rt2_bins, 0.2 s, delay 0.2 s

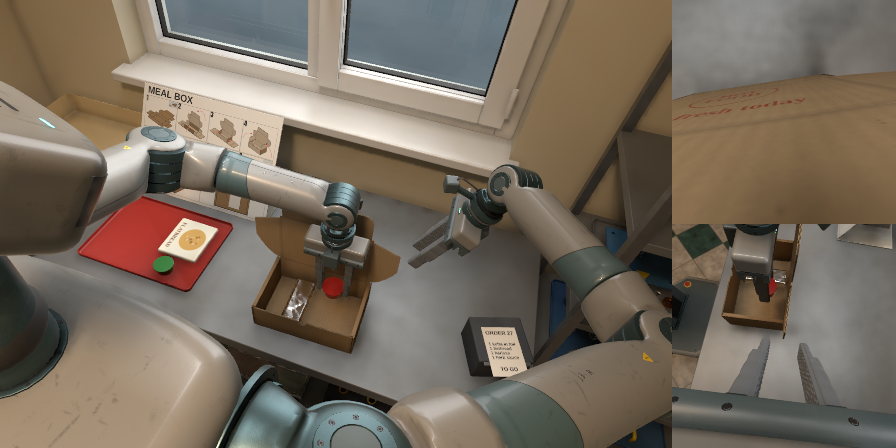R 636 -231 220, -4 48 -87, 100 4 -3, 40. L 572 -71 97, 0 0 -100, 5 -100 0, 50. Base. Camera -12 -248 968, 65 20 -73, 35 -94 5

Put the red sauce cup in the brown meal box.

0 128 128 128 128 128 128 176 128 128 117 128 128 128 162 128 128 128
